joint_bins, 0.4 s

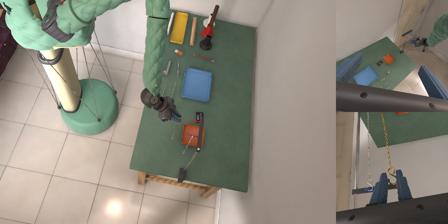R joints 132 -5 133 123 127 53 50, 687 -590 462, 72 -12 -69, 12 99 -5, 17. L joints 94 29 -41 122 -95 87 36, 578 -25 911, 47 -69 -56, -84 -54 -3, 110. Torso joints 889. Camera 519 -1165 1682, 8 44 -89, 99 4 12

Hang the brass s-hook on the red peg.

125 125 127 121 125 129 145 32 128 128 128 129 128 128 129 255 129
